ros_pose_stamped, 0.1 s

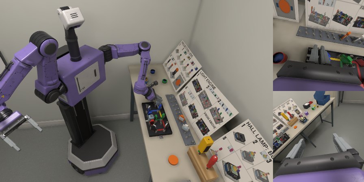R 245 -474 326, 87 2 -50, -4 -99 -11, 94. L 531 281 88, 58 50 -64, 66 -75 0, 11. Base. Camera 817 -581 1000, -36 63 -69, 85 53 5
right_pose: {position: {x: 0.2447, y: -0.4735, z: 0.3256}, orientation: {x: -0.864, y: 0.045, z: -0.499, w: 0.038}}
right_gripper: {position: 0.0940}
left_pose: {position: {x: 0.5307, y: 0.2812, z: 0.0879}, orientation: {x: -0.848, y: -0.319, z: -0.397, w: 0.149}}
left_gripper: {position: 0.0107}
base: {forward: 0.0000, left: 0.0000, turn_left: 0.000}

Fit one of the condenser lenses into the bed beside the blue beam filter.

right_pose: {position: {x: 0.2447, y: -0.4737, z: 0.3255}, orientation: {x: -0.864, y: 0.045, z: -0.499, w: 0.038}}
left_pose: {position: {x: 0.5309, y: 0.2812, z: 0.0748}, orientation: {x: -0.848, y: -0.319, z: -0.397, w: 0.148}}
left_gripper: {position: 0.0000}
base: {forward: -0.0001, left: 0.0000, turn_left: 0.000}
